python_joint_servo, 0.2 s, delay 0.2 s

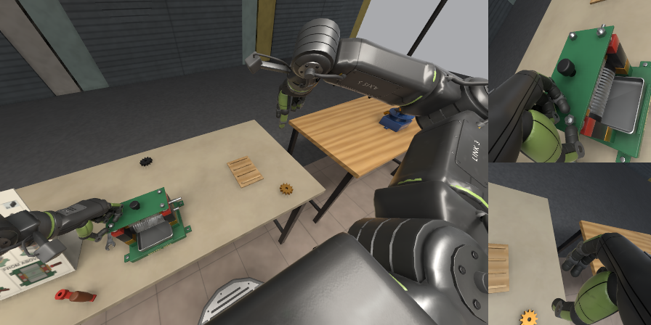R joints 118 71 -91 125 -106 103 -97, 414 -334 1156, 1 0 -100, 82 -57 1, 38, tips 15 21 124, 23 74 125, 6 73 125, -10 40 66, -21 39 59. L joints 110 65 -126 120 -100 34 -168, 432 211 954, 0 0 -100, -71 71 0, 8, tips 17 -30 105, 18 -64 107, 6 -43 73, -10 -40 65, -21 -39 59. Torso joints 453. Base. Head -28 47. Camera 92 -37 1422, 60 -32 -73, -47 -88 0
right.servo_j([2.060, 1.243, -1.594, 2.186, -1.850, 1.789, -1.701])
right.gripper.move(0.038)
right.move_thumb(0.015, 0.021, 0.124)
right.move_index(0.023, 0.074, 0.125)
right.move_middle(0.006, 0.073, 0.125)
right.move_ring(-0.010, 0.040, 0.066)
right.move_little(-0.021, 0.039, 0.059)
left.servo_j([1.914, 1.139, -2.204, 2.090, -1.741, 0.586, -2.928])
left.gripper.move(0.008)
left.move_thumb(0.017, -0.030, 0.105)
left.move_index(0.018, -0.064, 0.107)
left.move_middle(0.006, -0.043, 0.073)
left.move_ring(-0.010, -0.040, 0.065)
left.move_little(-0.021, -0.039, 0.059)
torso.move(0.453)
base.move(0.000, 0.000, 0.000)
head.move(-0.488, 0.820)

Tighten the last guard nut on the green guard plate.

right.servo_j([2.064, 1.244, -1.600, 2.186, -1.851, 1.786, -1.700])
right.move_middle(0.006, 0.074, 0.125)
right.move_little(-0.021, 0.040, 0.059)
left.servo_j([1.625, 1.152, -1.865, 2.241, -2.261, 0.966, -2.103])
left.gripper.move(0.013)
left.move_thumb(0.017, -0.027, 0.106)
left.move_index(0.017, -0.067, 0.108)
left.move_middle(0.006, -0.043, 0.074)
